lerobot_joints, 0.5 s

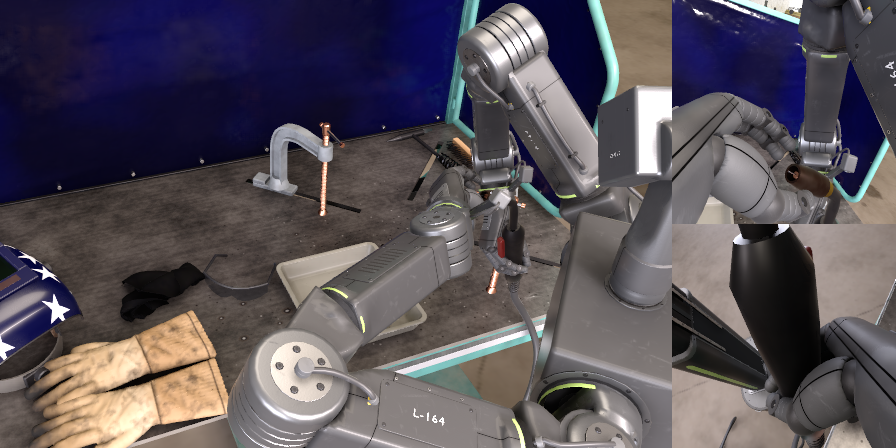R joints 141 3 135 136 -146 -58 -111, 180 -306 1120, -79 4 -62, 44 74 -51, 0, tips 12 33 102, 19 44 104, 6 47 104, -8 37 47, -18 35 43. L joints 109 24 -87 134 -138 25 -47, 262 -169 1337, -47 -75 -46, -75 62 -23, 35, tips 13 -16 104, 20 -64 105, 5 -63 105, -8 -34 56, -18 -33 50. Torso joints 842. Camera 180 677 1913, 26 -74 -62, -93 -37 5
{"right_j1.pos": 140.6, "right_j2.pos": 2.7, "right_j3.pos": 135.4, "right_j4.pos": 136.1, "right_j5.pos": -146.3, "right_j6.pos": -58.3, "right_j7.pos": -110.7, "right_grip.pos": 0, "right_thumb_x.pos": 12.4, "right_thumb_y.pos": 33.5, "right_thumb_z.pos": 102.0, "right_index_x.pos": 19.1, "right_index_y.pos": 44.3, "right_index_z.pos": 103.9, "right_middle_x.pos": 5.8, "right_middle_y.pos": 47.2, "right_middle_z.pos": 104.2, "right_ring_x.pos": -8.0, "right_ring_y.pos": 36.6, "right_ring_z.pos": 46.5, "right_little_x.pos": -18.3, "right_little_y.pos": 34.8, "right_little_z.pos": 42.9, "left_j1.pos": 109.3, "left_j2.pos": 24.3, "left_j3.pos": -87.3, "left_j4.pos": 134.0, "left_j5.pos": -137.7, "left_j6.pos": 24.9, "left_j7.pos": -47.1, "left_grip.pos": 44, "left_thumb_x.pos": 12.8, "left_thumb_y.pos": -15.6, "left_thumb_z.pos": 104.2, "left_index_x.pos": 19.6, "left_index_y.pos": -63.5, "left_index_z.pos": 105.4, "left_middle_x.pos": 5.5, "left_middle_y.pos": -63.4, "left_middle_z.pos": 104.8, "left_ring_x.pos": -8.2, "left_ring_y.pos": -33.6, "left_ring_z.pos": 55.8, "left_little_x.pos": -17.8, "left_little_y.pos": -32.5, "left_little_z.pos": 49.6, "t1.pos": 842.1}

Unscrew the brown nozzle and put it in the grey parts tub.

{"right_j1.pos": 140.9, "right_j2.pos": 2.2, "right_j3.pos": 135.4, "right_j4.pos": 136.2, "right_j5.pos": -146.4, "right_j6.pos": -58.3, "right_j7.pos": -110.8, "right_grip.pos": 0, "right_thumb_x.pos": 13.9, "right_thumb_y.pos": 50.6, "right_thumb_z.pos": 95.0, "right_index_x.pos": 17.5, "right_index_y.pos": 36.1, "right_index_z.pos": 100.8, "right_middle_x.pos": 3.9, "right_middle_y.pos": 29.1, "right_middle_z.pos": 91.2, "right_ring_x.pos": -8.6, "right_ring_y.pos": 36.2, "right_ring_z.pos": 46.6, "right_little_x.pos": -17.7, "right_little_y.pos": 34.0, "right_little_z.pos": 43.5, "left_j1.pos": 101.0, "left_j2.pos": 17.8, "left_j3.pos": -85.0, "left_j4.pos": 133.7, "left_j5.pos": -148.3, "left_j6.pos": 30.4, "left_j7.pos": -47.6, "left_grip.pos": 44, "left_thumb_x.pos": 12.8, "left_thumb_y.pos": -15.3, "left_thumb_z.pos": 104.2, "left_index_x.pos": 19.6, "left_index_y.pos": -63.7, "left_index_z.pos": 105.4, "left_middle_x.pos": 5.5, "left_middle_y.pos": -63.5, "left_middle_z.pos": 104.9, "left_ring_x.pos": -8.2, "left_ring_y.pos": -33.6, "left_ring_z.pos": 56.0, "left_little_x.pos": -17.2, "left_little_y.pos": -32.5, "left_little_z.pos": 50.3, "t1.pos": 842.4}
